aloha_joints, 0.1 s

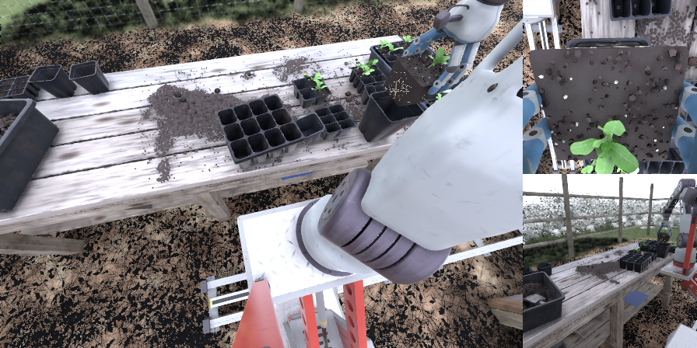R joints 47 17 108 0 55 -49, 554 -359 1161, 1 0 -100, 100 3 1, 111, tips 19 -65 148, 18 62 148, -18 62 147, -18 -62 147. Torso joints 521. Base. Camera 207 176 1470, 42 -10 -90, -22 -97 0
[0.821, 0.290, 1.893, 0.005, 0.954, -0.852, 0.88, 0.019, -0.065, 0.148, 0.018, 0.062, 0.148, -0.018, 0.062, 0.147, -0.018, -0.062, 0.147, 0.521, 0.000, 0.000, 0.000]

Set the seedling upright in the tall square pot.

[0.824, 0.298, 1.896, 0.005, 0.943, -0.847, 0.76, 0.019, -0.063, 0.149, 0.018, 0.056, 0.149, -0.018, 0.054, 0.149, -0.018, -0.053, 0.149, 0.521, 0.000, 0.000, 0.000]
